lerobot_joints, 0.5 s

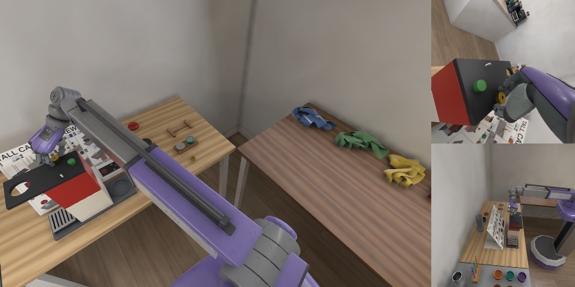R joints -18 96 245 45 -90 -111, 708 362 306, 24 25 -94, -58 81 7, 29, tips 15 26 122, 24 69 123, 6 70 123, -9 31 78, -18 32 70. Torso joints 717. Base. Camera 22 129 894, 55 -36 -75, -55 -84 0
{"j1.pos": -18.4, "j2.pos": 96.0, "j3.pos": 245.2, "j4.pos": 44.8, "j5.pos": -90.3, "j6.pos": -111.1, "grip.pos": 31, "thumb_x.pos": 14.6, "thumb_y.pos": 25.8, "thumb_z.pos": 121.9, "index_x.pos": 23.8, "index_y.pos": 69.4, "index_z.pos": 122.6, "middle_x.pos": 6.4, "middle_y.pos": 69.6, "middle_z.pos": 123.0, "ring_x.pos": -8.7, "ring_y.pos": 31.4, "ring_z.pos": 78.4, "little_x.pos": -18.3, "little_y.pos": 31.8, "little_z.pos": 70.3, "t1.pos": 716.9, "forward.pos": 0.0, "left.pos": 0.0, "turn_left.pos": 0.0}

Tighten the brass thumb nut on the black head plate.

{"j1.pos": -18.4, "j2.pos": 95.5, "j3.pos": 297.2, "j4.pos": 45.7, "j5.pos": -105.2, "j6.pos": -126.6, "grip.pos": 30, "thumb_x.pos": 14.5, "thumb_y.pos": 26.4, "thumb_z.pos": 121.8, "index_x.pos": 23.6, "index_y.pos": 69.8, "index_z.pos": 122.6, "middle_x.pos": 6.4, "middle_y.pos": 68.6, "middle_z.pos": 123.0, "ring_x.pos": -8.8, "ring_y.pos": 31.5, "ring_z.pos": 77.6, "little_x.pos": -18.1, "little_y.pos": 32.0, "little_z.pos": 70.2, "t1.pos": 716.9, "forward.pos": 0.0, "left.pos": -0.1, "turn_left.pos": 0.0}
